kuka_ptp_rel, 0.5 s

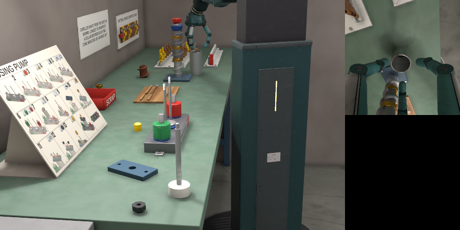R joints -7 30 62 14 -55 158, 606 86 140, 0 0 -100, -91 -42 0, 70, tips 0 -43 153, 37 22 152, -38 22 152. Torso joints 837. Base. Camera -1559 570 477, 94 -16 -29, -17 -98 -3

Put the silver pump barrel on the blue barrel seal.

PTP_REL {A1 -0.06, A2 2.33, A3 -11.08, A4 1.82, A5 8.47, A6 -2.86}
GRIP(70.3)
